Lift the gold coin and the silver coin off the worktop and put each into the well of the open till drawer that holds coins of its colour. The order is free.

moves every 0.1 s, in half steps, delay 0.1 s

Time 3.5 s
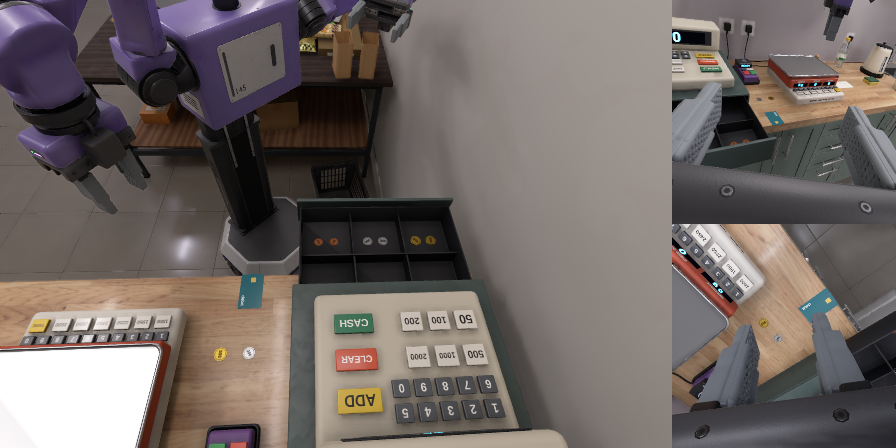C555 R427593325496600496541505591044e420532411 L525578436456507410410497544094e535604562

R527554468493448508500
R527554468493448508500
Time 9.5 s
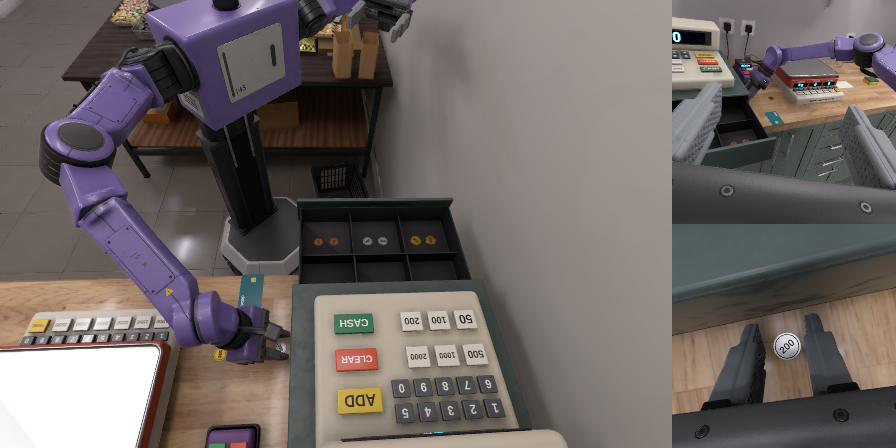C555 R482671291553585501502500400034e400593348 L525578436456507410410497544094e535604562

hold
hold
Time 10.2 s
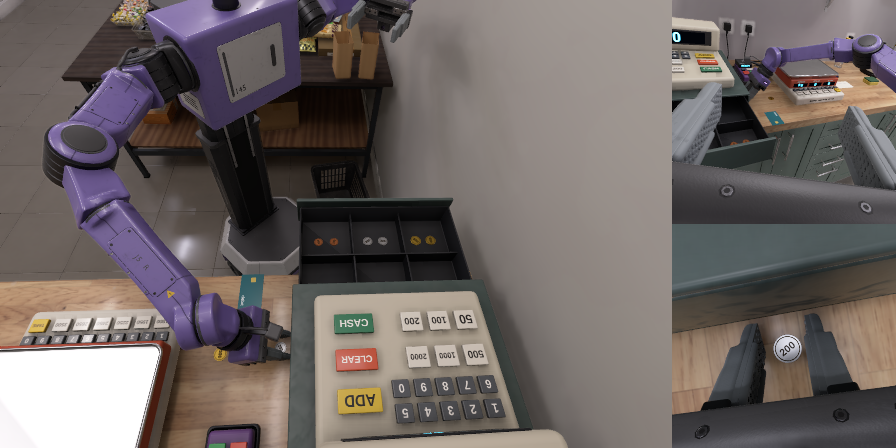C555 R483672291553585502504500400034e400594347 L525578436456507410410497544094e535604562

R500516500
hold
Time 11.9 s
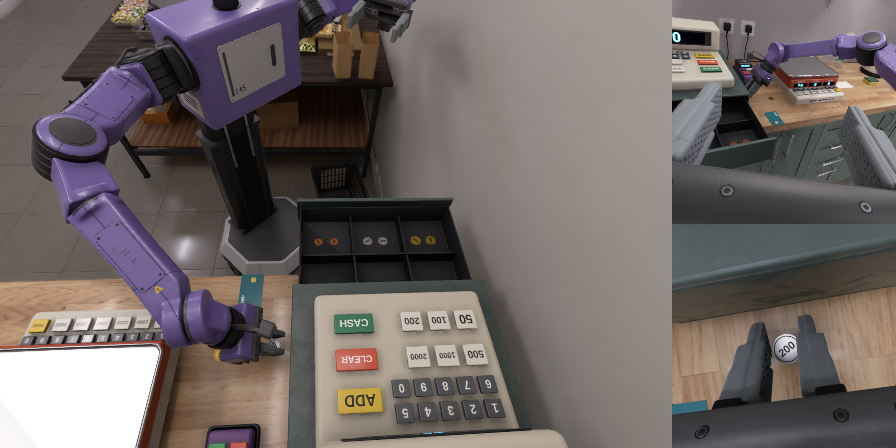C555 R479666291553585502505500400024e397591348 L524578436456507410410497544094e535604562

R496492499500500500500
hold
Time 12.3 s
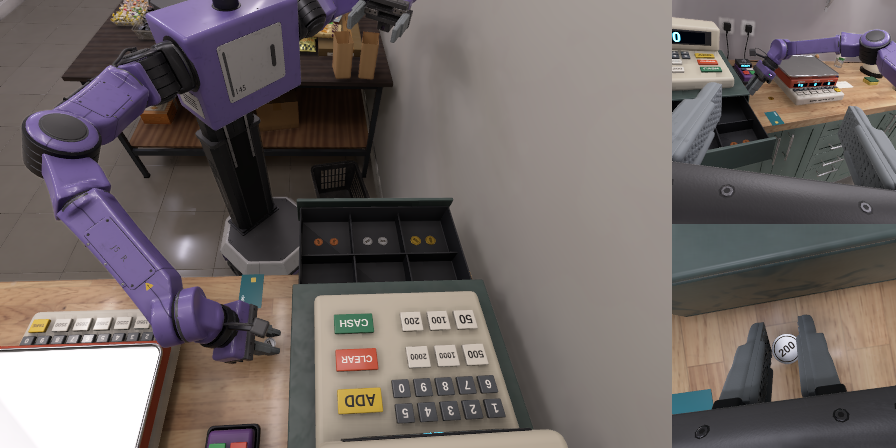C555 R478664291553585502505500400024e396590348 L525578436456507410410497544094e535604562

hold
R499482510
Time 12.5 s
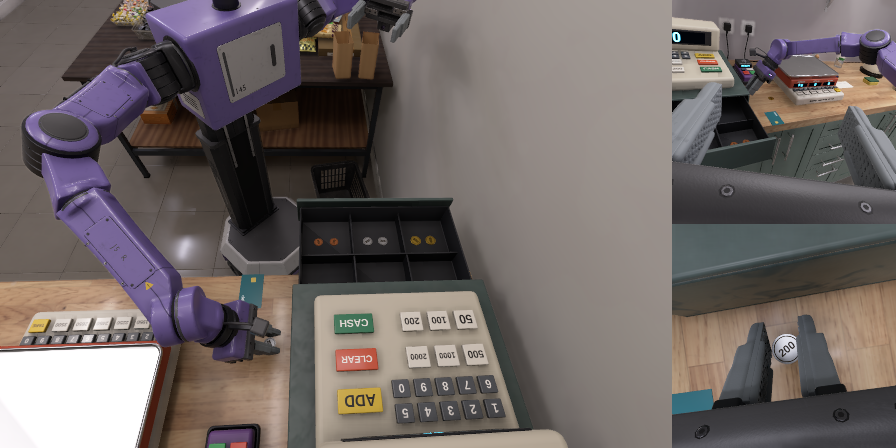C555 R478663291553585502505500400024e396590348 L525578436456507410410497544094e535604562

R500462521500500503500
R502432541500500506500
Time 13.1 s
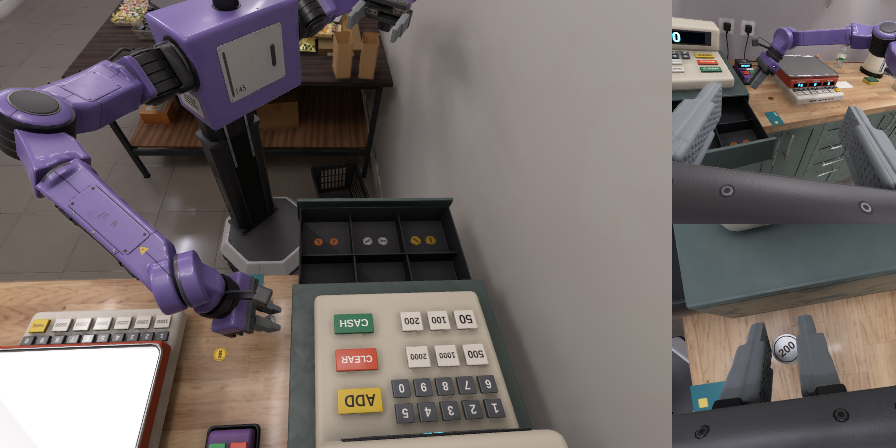C555 R479650301550586502504500400024e390582351 L524578436456507410410497544094e535604562

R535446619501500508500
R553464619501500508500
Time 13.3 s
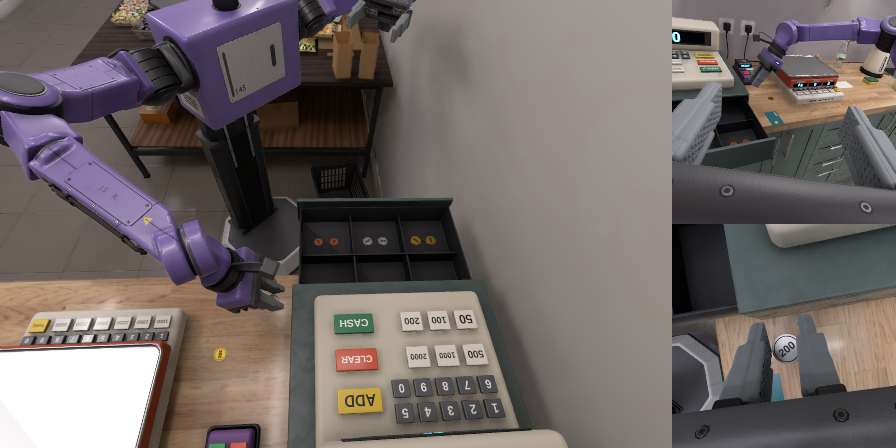C555 R481644309548587502504500400024e387577353 L524578436456507410410497544094e535604562

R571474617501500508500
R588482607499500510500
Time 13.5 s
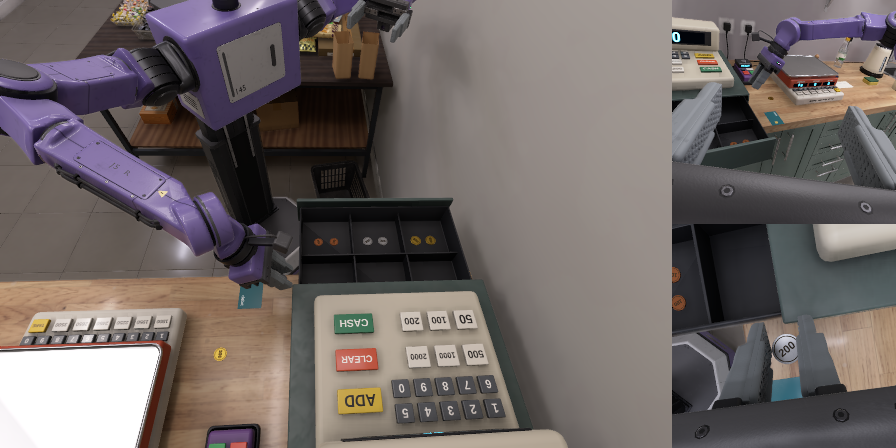C555 R485641318547589502504500400024e387573355 L524578436456507410410497544094e535604562

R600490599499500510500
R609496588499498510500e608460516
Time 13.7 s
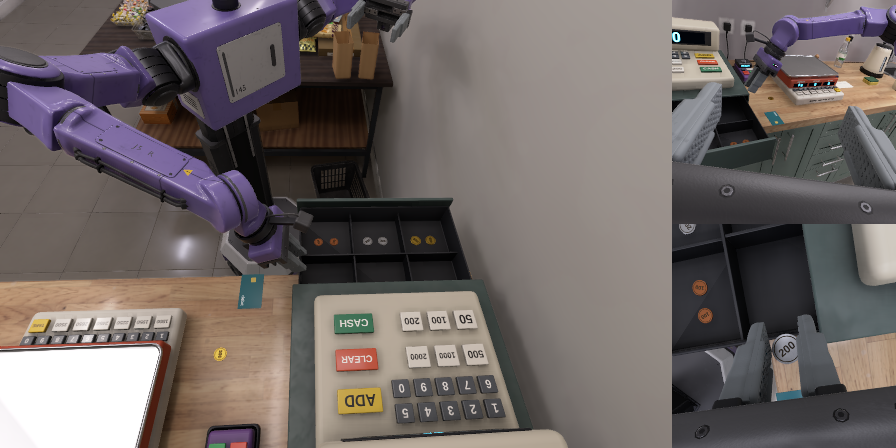C555 R492639327544590501504500400024e391569356 L524578436456507410410497544094e535604562

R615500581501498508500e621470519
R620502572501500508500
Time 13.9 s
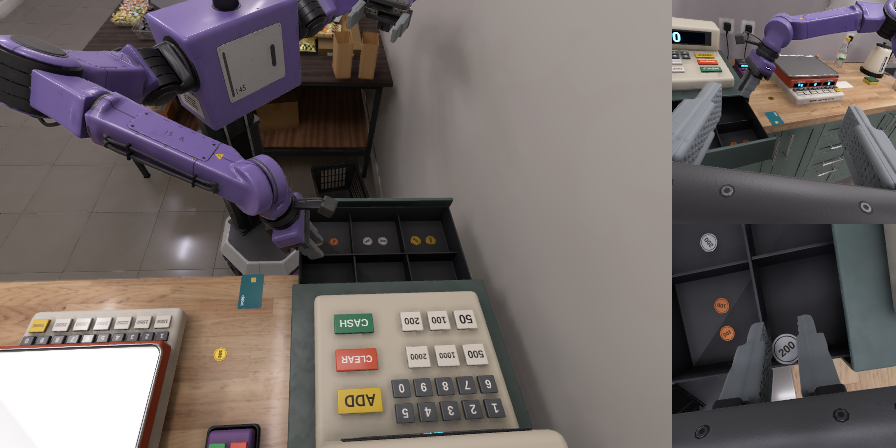C555 R500639333541591501504500400024e399566357 L524578436456507410410497544094e535604562

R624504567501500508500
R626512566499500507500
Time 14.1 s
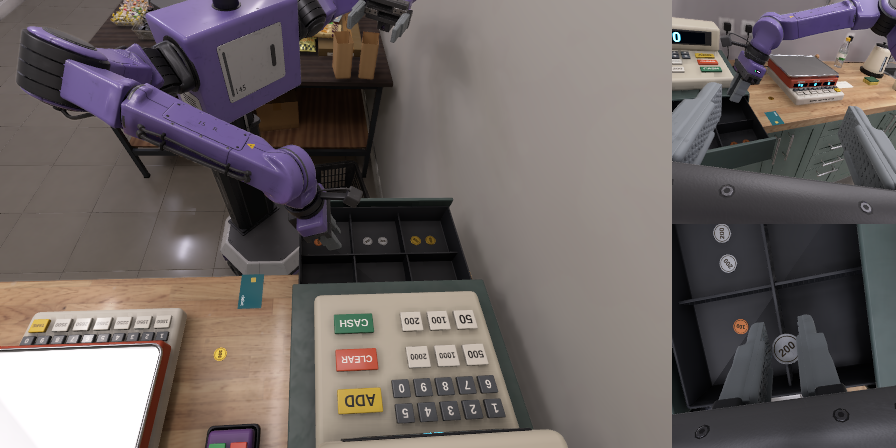C555 R510639339539592502504500400024e409563359 L524578436456507410410497544094e535604562

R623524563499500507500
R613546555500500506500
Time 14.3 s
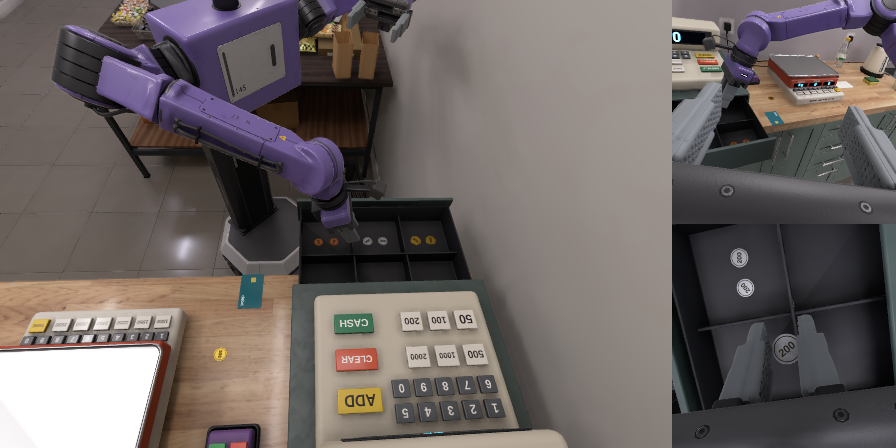C555 R520640344536593502504500400024e419563361 L525578436456507410410497544094e535604562

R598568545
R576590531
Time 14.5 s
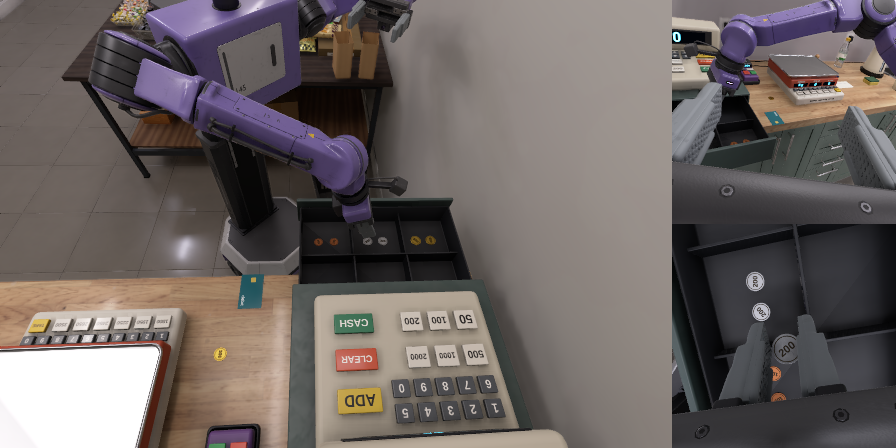C555 R529644348535594502504500400024e429566363 L525578436456507410410497544094e535604562

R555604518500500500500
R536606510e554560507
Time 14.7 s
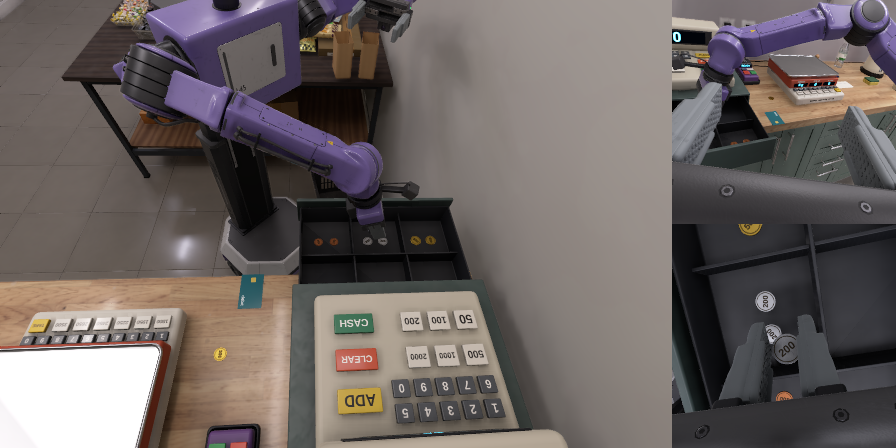C555 R535651351534594502504501400024e437570365 L525578436456507410410497544094e535604562

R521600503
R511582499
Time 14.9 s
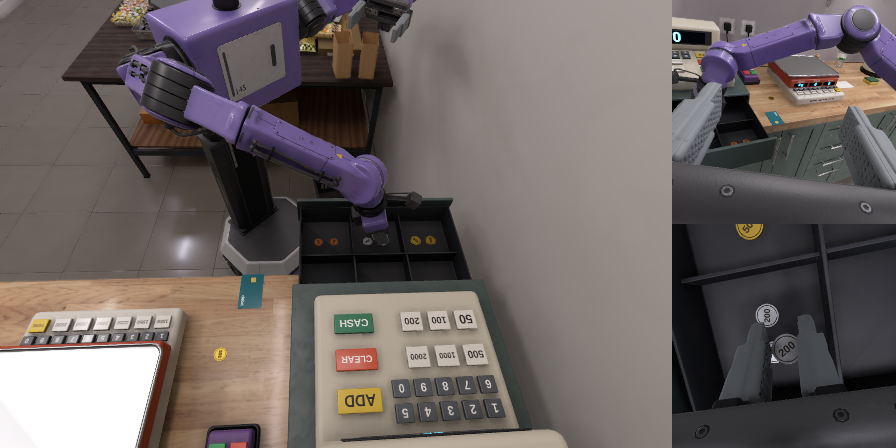C555 R538659352534594502504501400024e441576365 L525578436456507410410497544094e535604562

R505560497498500499509
R501536498
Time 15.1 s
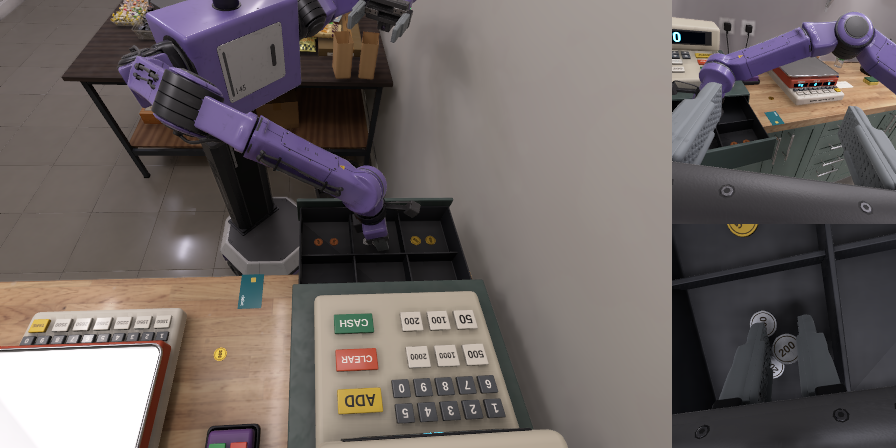C555 R539666352534594502504501400029e444579366 L525578436456507410410497544094e535604562

hold
hold
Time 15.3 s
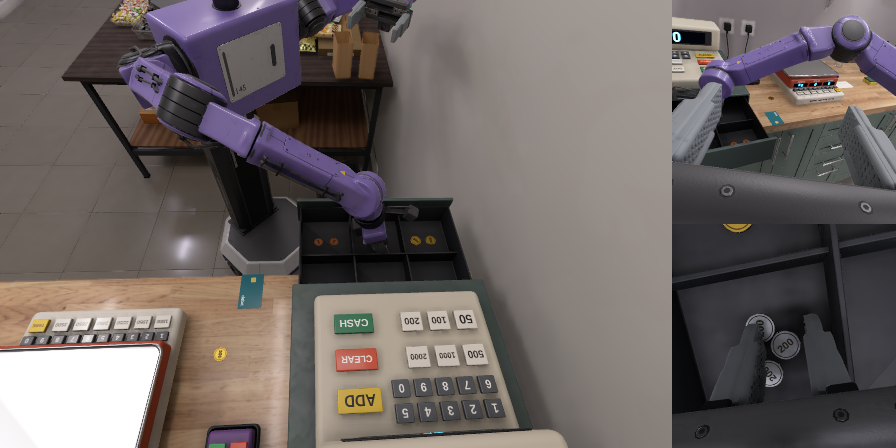C555 R539669352534594502504500400033e445582366 L525578436456507410410497544094e535604562

hold
hold
R498478499
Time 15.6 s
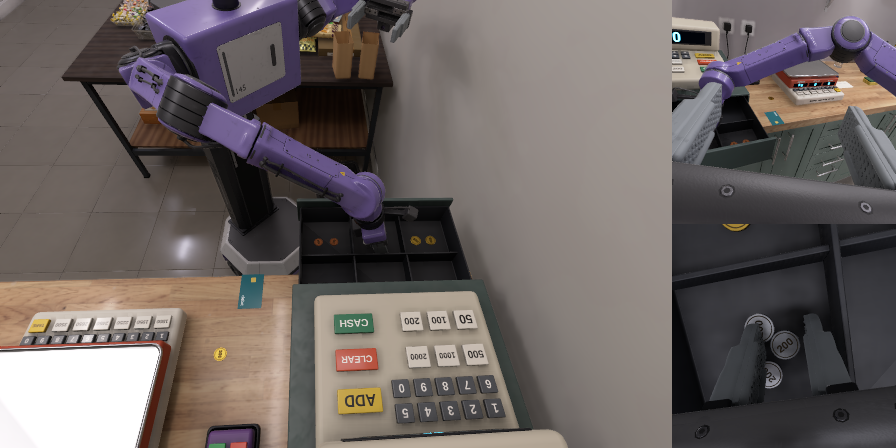C555 R539669352534594502504500400033e445582366 L525578436456507410410497544094e535604562

R497452500
R489416498
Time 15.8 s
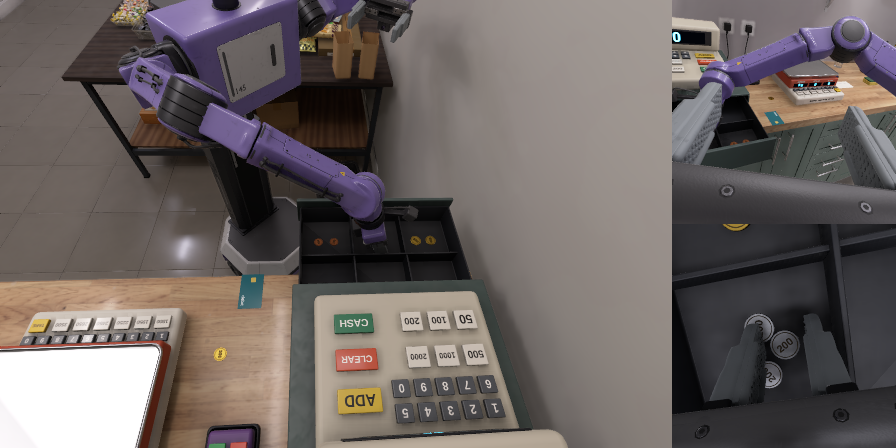C555 R539669352534594501504500400033e445582365 L525578436456507410410497544094e535604562

R477392496
R456384486
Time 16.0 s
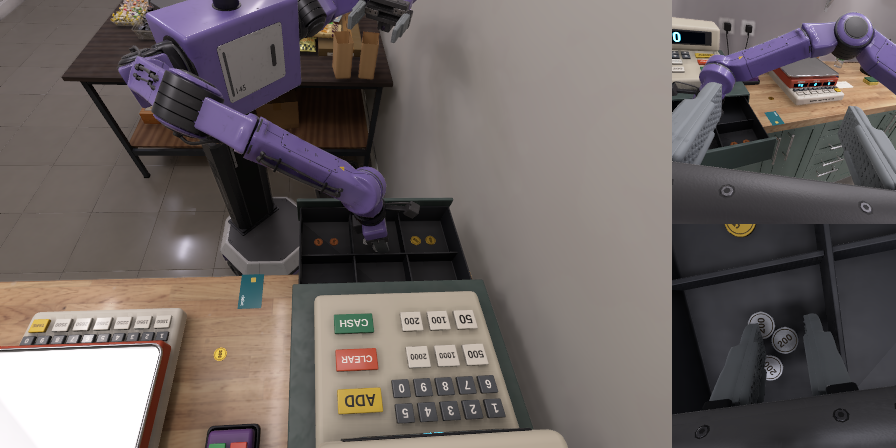C555 R538663352534594501504500400033e443579365 L525578436456507410410497544094e535604562

R439392476500502500511e430428493
R425416467502516501500
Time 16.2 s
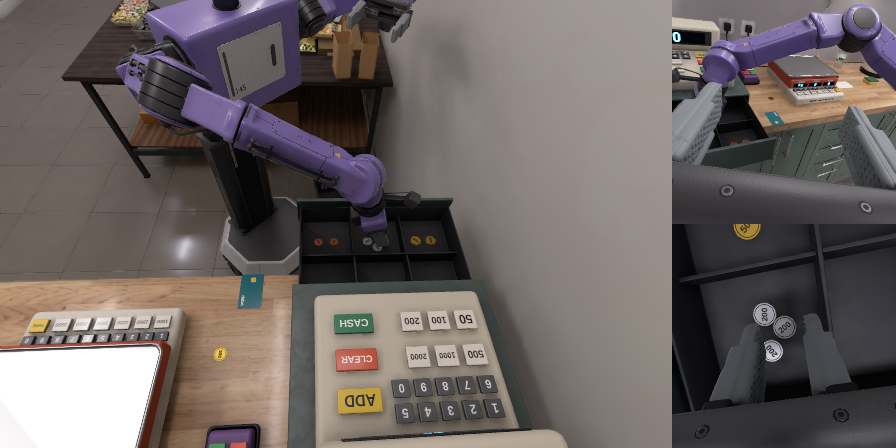C555 R536654351534594501504500400033e439573365 L525578436456507410410497544094e535604562

R413440460502530501500
R398464450502540501500
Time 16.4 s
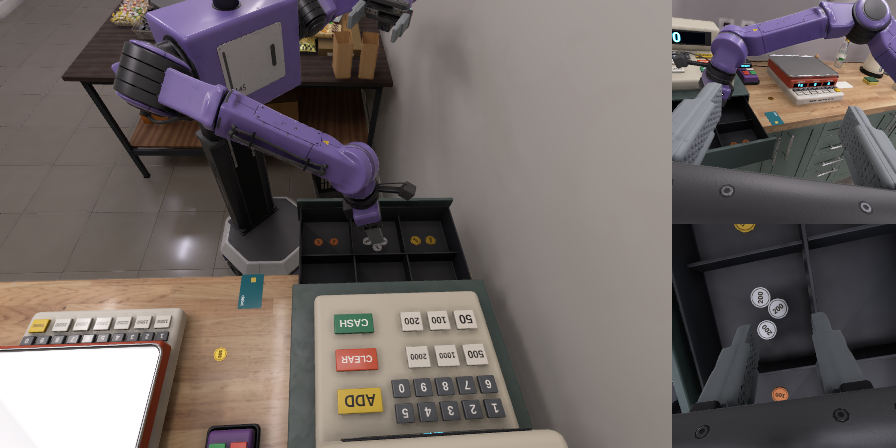C555 R531646349535594500503500400044e434568364 L525578436456507410410497544094e535604562

R385480441502544501500
R374490434502546501500
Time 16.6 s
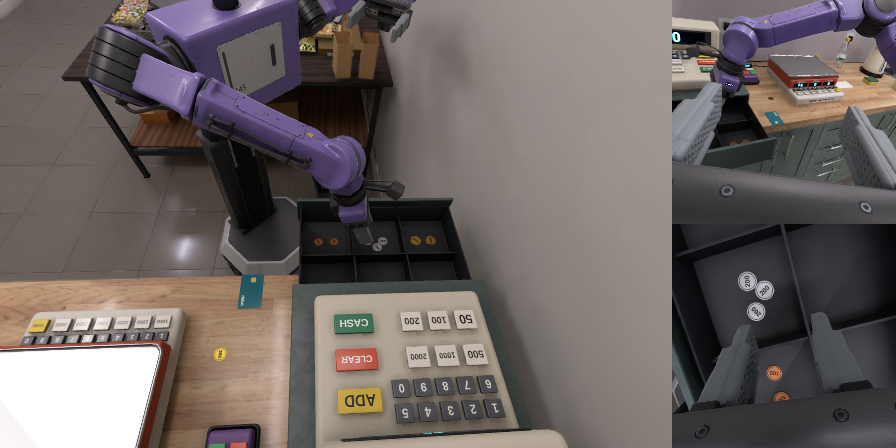C555 R523643345534594497493500400044e427563364 L525578436456507410410497544094e535604562

R368496429502548501500e404464502
R367500425502548501500e408468506
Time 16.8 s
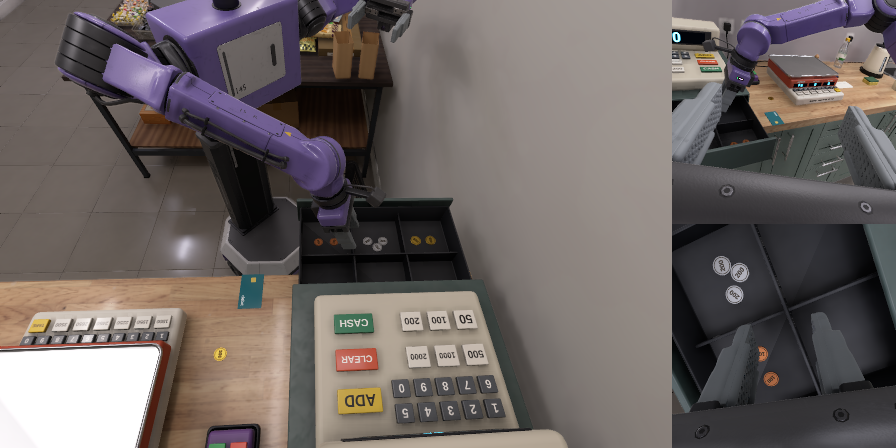C555 R514642340534594493481500402044e419560363 L525578436456507410410497544094e535604562

R368504421500548503500
R370506418500548503500
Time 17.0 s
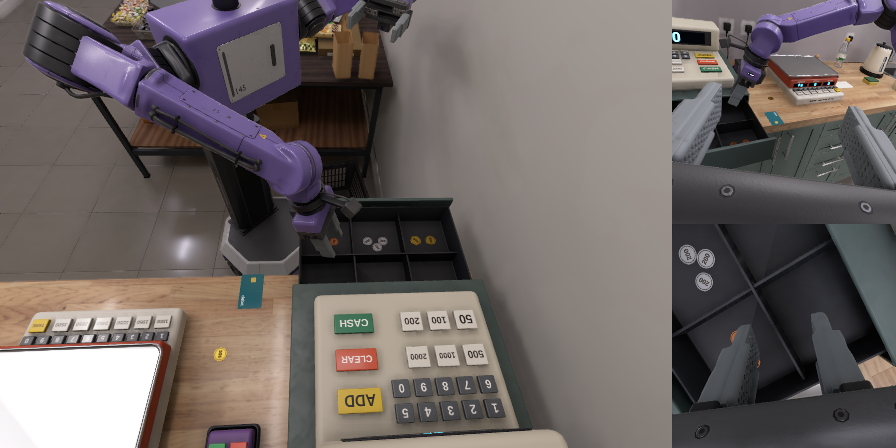C555 R504641335533594489468500405044e412557363 L524578436456507410410497544094e535604562

R373510415500548503500
R374516410502546501500
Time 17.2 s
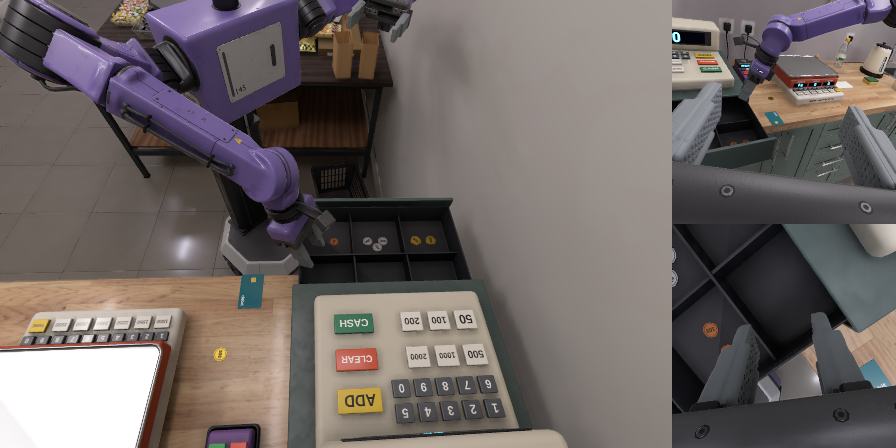C555 R494641328531594485457500410044e405556364 L525578436456507410410497544094e535604562

R377520407502544501500e439502500
R379524404500544503500
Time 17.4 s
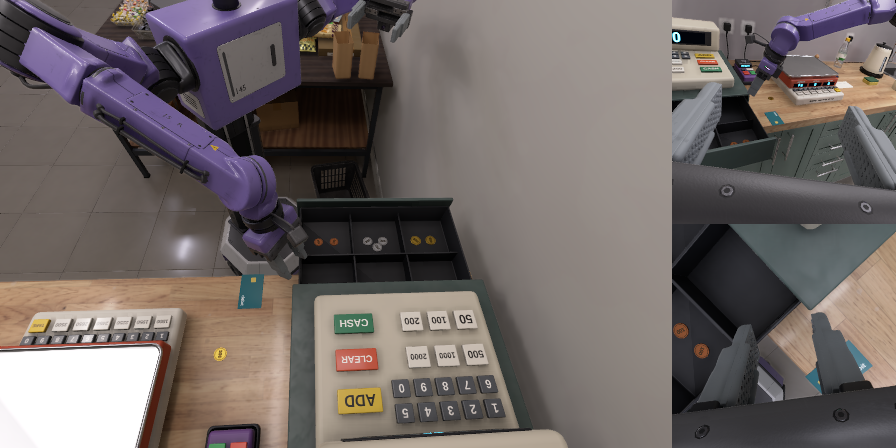C555 R484642322529594482446501416044e399556364 L525578436456507410410497544094e535604562

R383528403500544503500
R390536401500546503500
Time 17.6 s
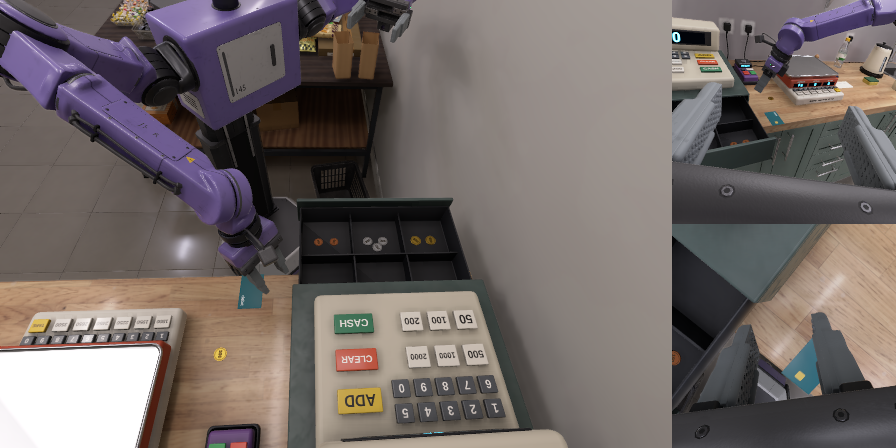C555 R475644314527594479436501423044e394556364 L524578436456507410410497544094e535604562

R400546401499548502500
R412564406499546502500
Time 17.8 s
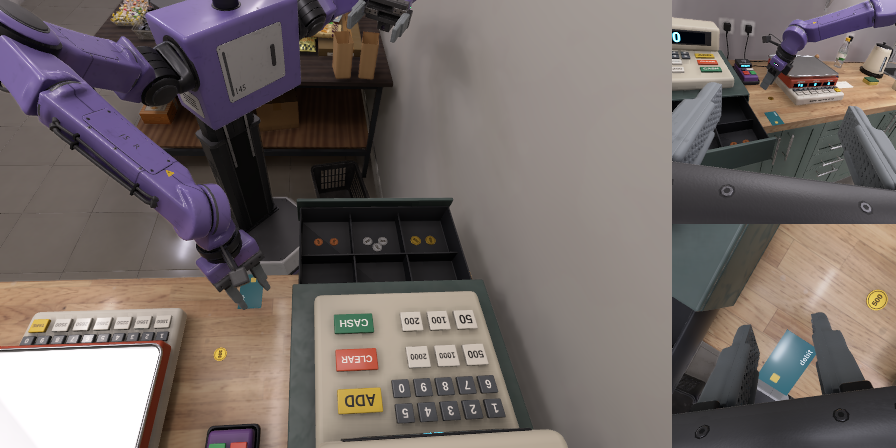C555 R466646307523594477427501431044e391557363 L524578436456507410410497544094e535604562

R425578412499544502500
R440594422499542502500e533544468
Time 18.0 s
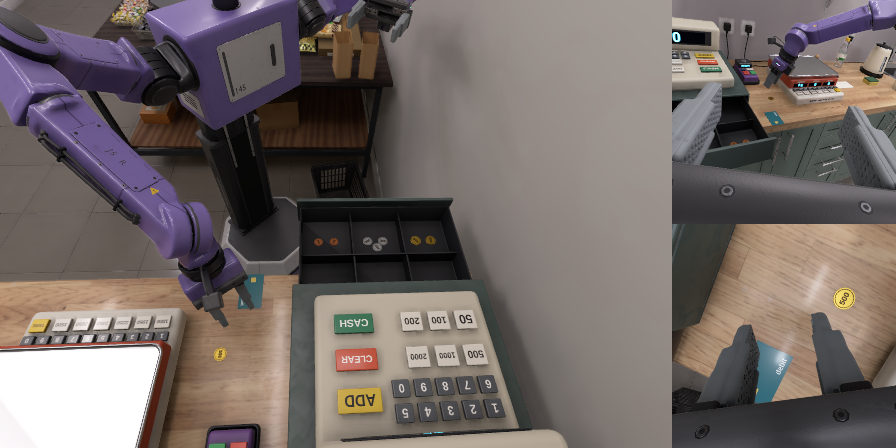C555 R459650299520594474419501441044e391560362 L524578436456507410410497544094e535604562

R455602433499540502500e546550465
R469592447499534502500e544546470
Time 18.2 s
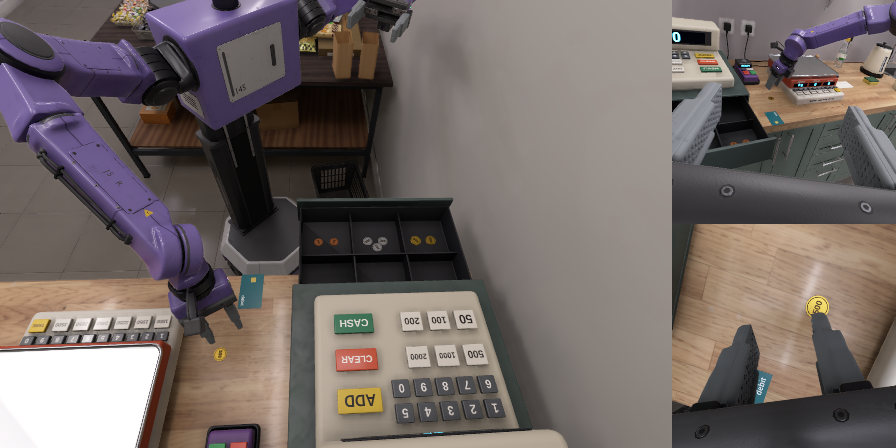C555 R453657293517594472413501451044e392563359 L524578436456507410410497544094e535604562

R479574461500526500500e538540474
R488548477500516500500e523526485
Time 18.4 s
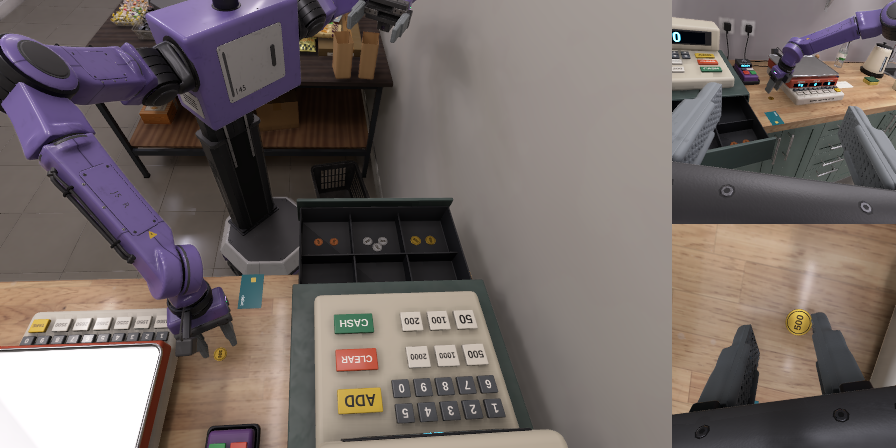C555 R450665288513595470408500460044e396567356 L525578436456507410410497544094e535604562

hold
hold
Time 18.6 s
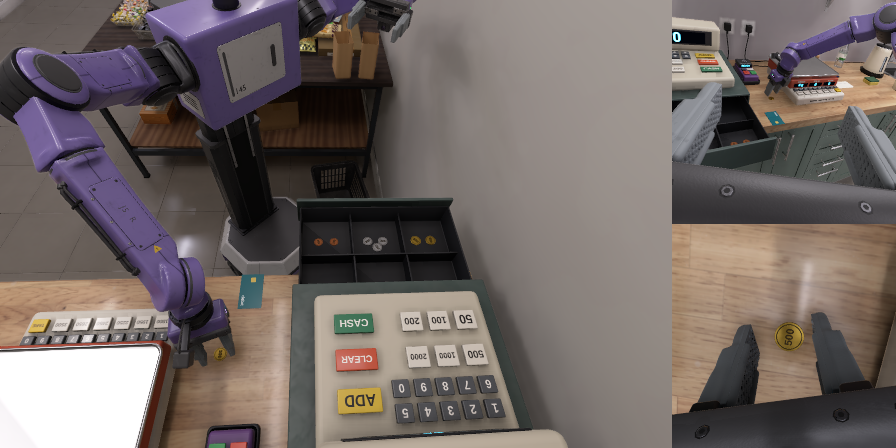C555 R449670286511595470406500465044e398570355 L525578436456507410410497544094e535604562

hold
hold
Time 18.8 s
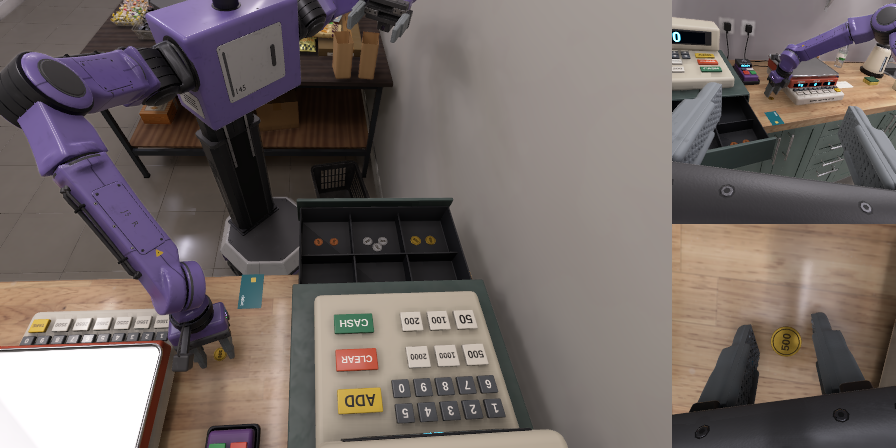C555 R449671285511595470406500466044e399570354 L524578436456507410410497544094e535604562

hold
R501508496
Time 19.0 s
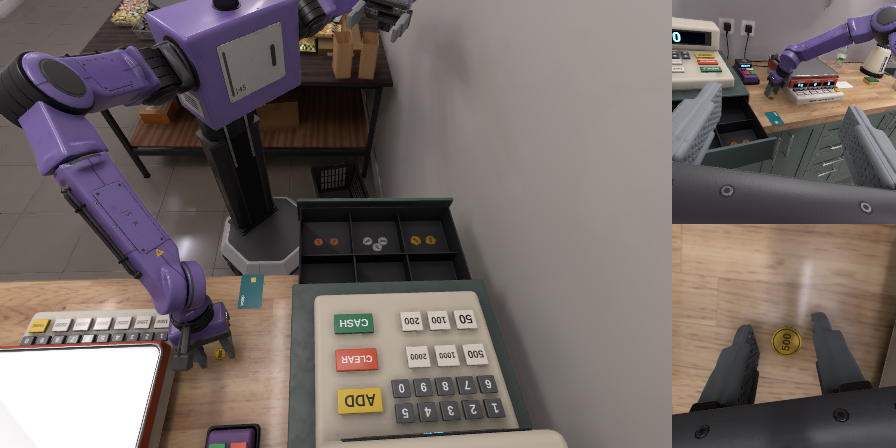C555 R449671285511595469406500466044e399570354 L525578436456507410410497544094e535604562

R502518494
R502522494
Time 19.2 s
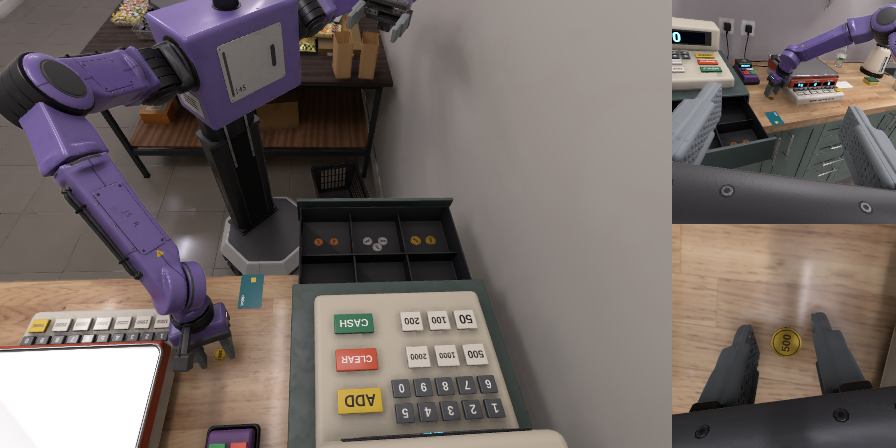C555 R449672285511595469406500466044e399571354 L524578436456507410410497544094e535604562

R501524498
hold
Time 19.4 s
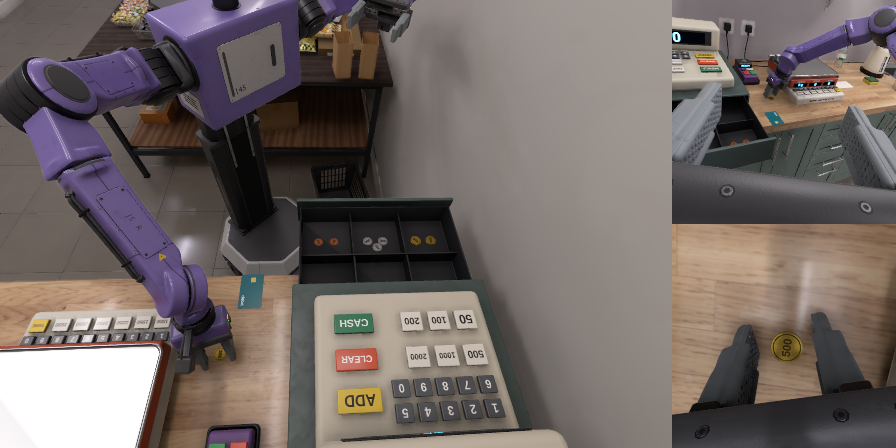C555 R449674285511595470406500466044e400572354 L525578436456507410410497544094e535604562

R500510500
hold
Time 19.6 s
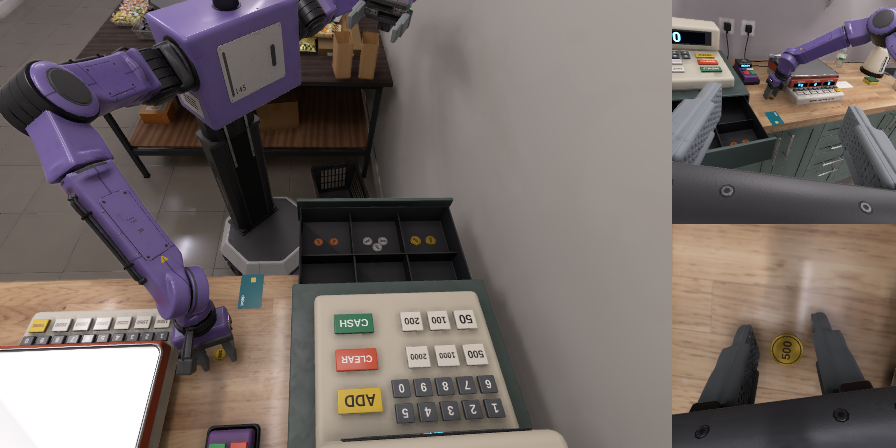C555 R449675284511595469406500466044e400573353 L525578436456507410410497544094e535604562

hold
hold
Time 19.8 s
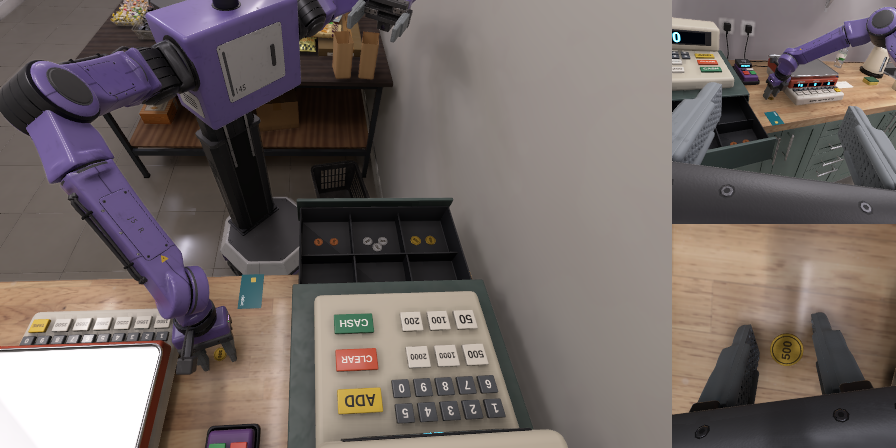C555 R449675284511594469406500466044e400573353 L524578436456507410410497544094e535604562

R500506500500500500481
hold
hold
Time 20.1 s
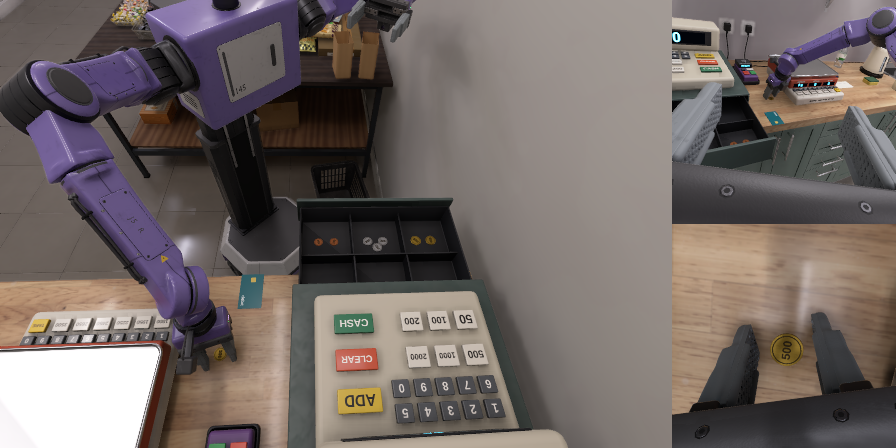C555 R449675284511594469406500466036e400573353 L524578436456507410410497544094e535604562

hold
R500498500
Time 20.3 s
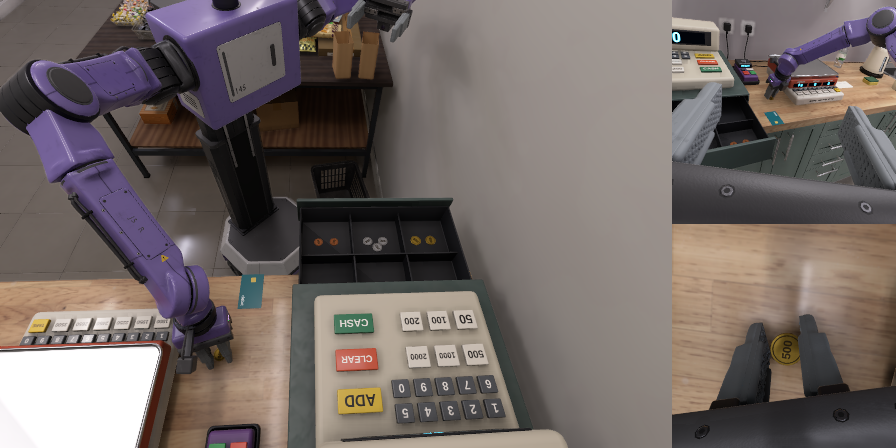C555 R449675285511594469406500466026e400573353 L524578436456507410410497544094e535604562

R499484502
R498468506
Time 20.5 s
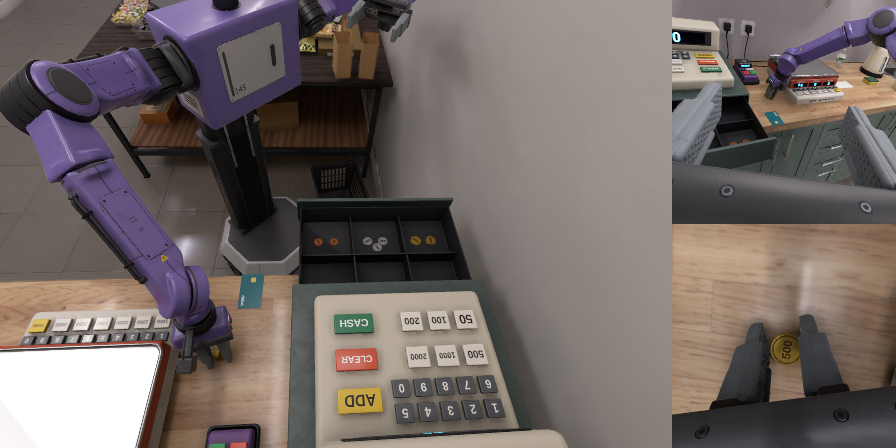C555 R449675285511594469406500466026e400573353 L524578436456507410410497544094e535604562

R494450516498500499500
R490444523
